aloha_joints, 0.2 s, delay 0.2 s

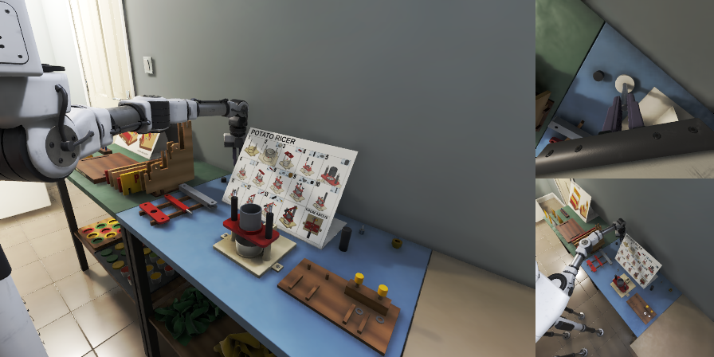R joints -26 89 92 42 -91 -88 -52, 935 63 103, 0 0 -100, 59 -81 0, 11. Torso joints 643. Base. Camera 66 -458 456, 85 37 -38, 42 -91 6
[-0.455, 1.560, 1.611, 0.729, -1.594, -1.536, -0.907, 0.10, 0.643, 0.000, 0.000, 0.000]

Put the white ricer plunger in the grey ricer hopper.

[-0.456, 1.617, 1.591, 0.730, -1.618, -1.591, -0.907, 0.00, 0.642, 0.000, 0.000, 0.000]
